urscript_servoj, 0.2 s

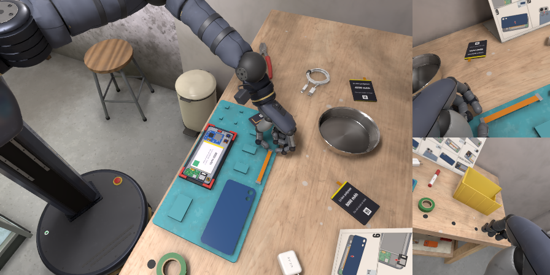R joints 124 18 -84 123 90 -96 105, 373 13 280, 0 0 -100, 100 0 0, 96, tips 15 -12 123, 21 106 124, 4 106 125, -13 107 122, -28 104 102. L joints 81 87 -102 84 102 -28 20, 524 552 14, 15 -34 -93, -92 -39 0, 7, tips 17 -31 107, 18 -63 108, 6 -43 74, -10 -41 66, -21 -39 60. Torso joints 686. Base. Camera 700 217 616, -45 33 -83, 66 75 -6
servoj([2.1629, 0.3059, -1.4690, 2.1394, 1.5736, -1.6696, 1.8316]) # right
rq_move(0) # right
set_thumb([0.015, -0.012, 0.123]) # right
set_index([0.021, 0.106, 0.124]) # right
set_middle([0.004, 0.106, 0.125]) # right
set_ring([-0.013, 0.107, 0.122]) # right
set_little([-0.028, 0.104, 0.102]) # right
servoj([1.4191, 1.5229, -1.7755, 1.4666, 1.7778, -0.4884, 0.3436]) # left
rq_move(237) # left
set_thumb([0.017, -0.031, 0.107]) # left
set_index([0.018, -0.063, 0.108]) # left
set_middle([0.006, -0.043, 0.074]) # left
set_ring([-0.010, -0.041, 0.066]) # left
set_little([-0.021, -0.039, 0.060]) # left
set_torso([0.686])
set_base([0.000, 0.000, 0.0000])

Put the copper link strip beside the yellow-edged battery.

servoj([2.1588, 0.3055, -1.4734, 2.1450, 1.5679, -1.6669, 1.8373]) # right
servoj([1.4279, 1.5145, -1.8074, 1.4603, 1.7786, -0.4658, 0.3504]) # left
rq_move(236) # left
set_thumb([0.018, -0.031, 0.107]) # left
set_middle([0.006, -0.044, 0.075]) # left
set_torso([0.689])
set_base([0.000, 0.000, -0.0002])
